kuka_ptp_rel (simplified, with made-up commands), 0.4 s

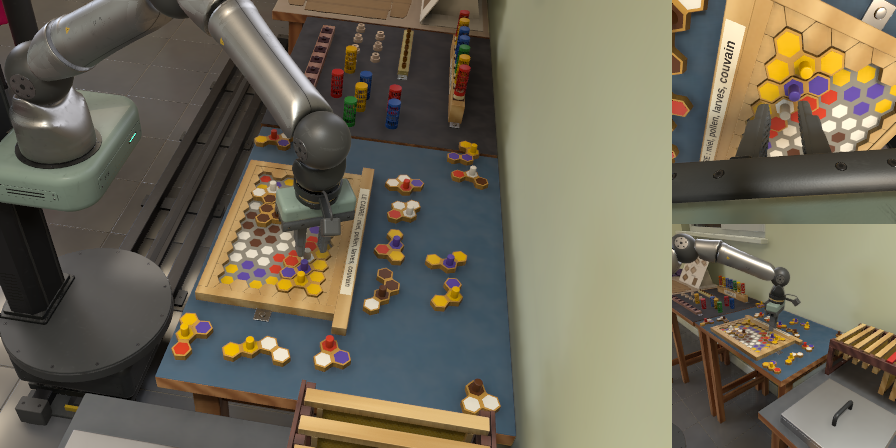R joints 6 50 -38 70 33 77 19, 599 -259 65, -5 12 -99, -90 -44 -1, 26. Torso joints 349. Base. Camera 700 -995 779, -7 74 -67, 99 14 6

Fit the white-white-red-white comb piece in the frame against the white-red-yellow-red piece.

PTP_REL {A1 -6.46, A2 1.33, A3 1.48, A4 -4.58, A5 -1.60, A6 -2.99, A7 2.79}
